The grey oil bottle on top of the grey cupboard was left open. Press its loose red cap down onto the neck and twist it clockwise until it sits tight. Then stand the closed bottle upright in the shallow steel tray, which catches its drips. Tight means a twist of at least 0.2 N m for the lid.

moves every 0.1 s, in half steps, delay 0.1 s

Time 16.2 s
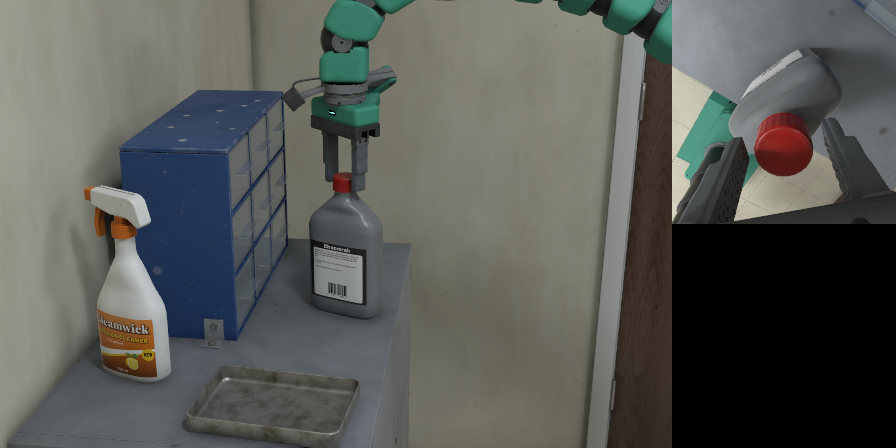C520 R504612598500600500438500578056e561529592

R501494498502498501500
R501496498503486505500
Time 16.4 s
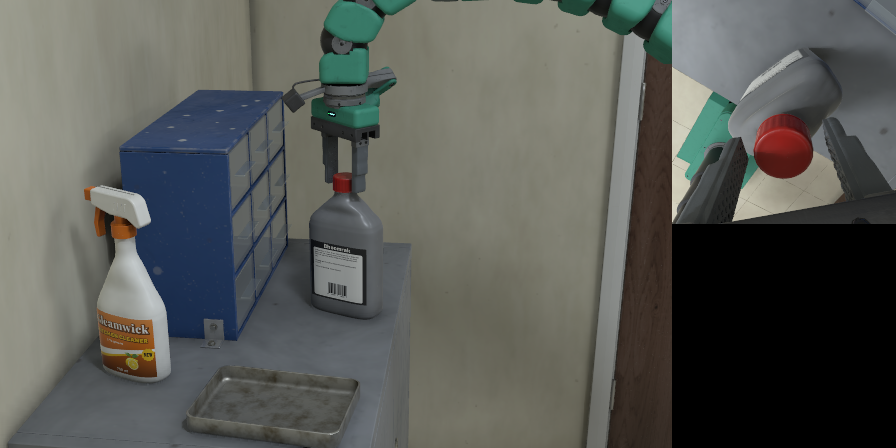C520 R504612598500600500438500578056e561528592

R503498500507470511508
R503498503513448516500
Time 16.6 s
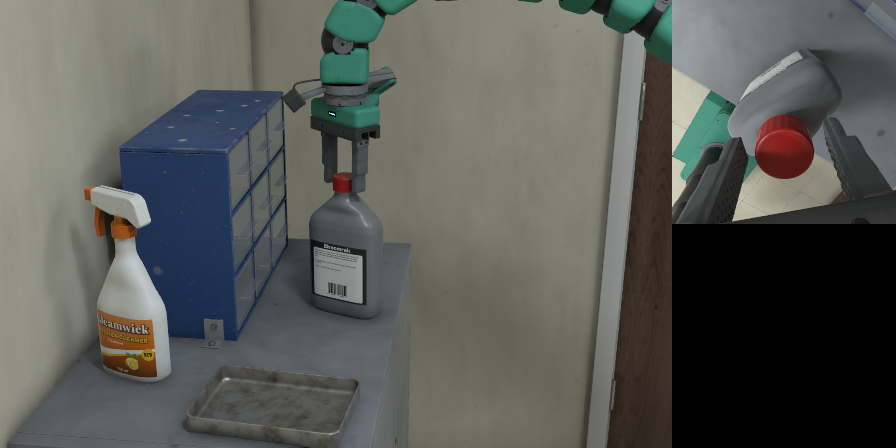C520 R503612598497600501433497574056e564526593

R503500500520430519513
R503498497526420522500
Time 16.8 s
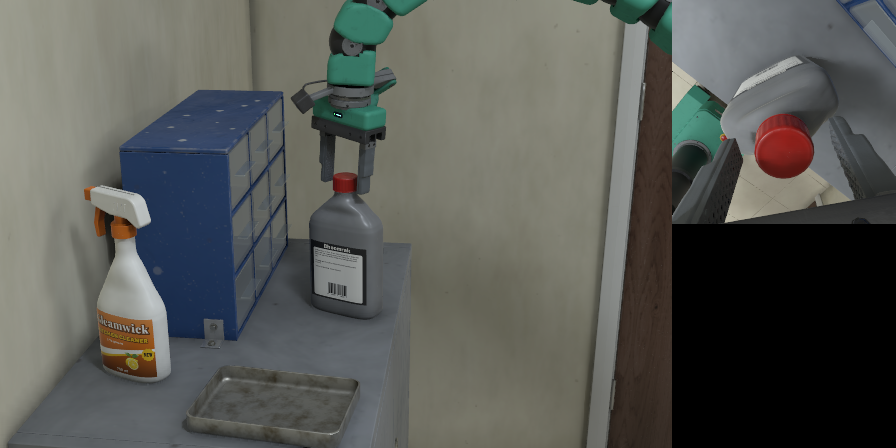C520 R503613598490599506419489557070e567523593

R504496498529420522506
R503496500533420520500
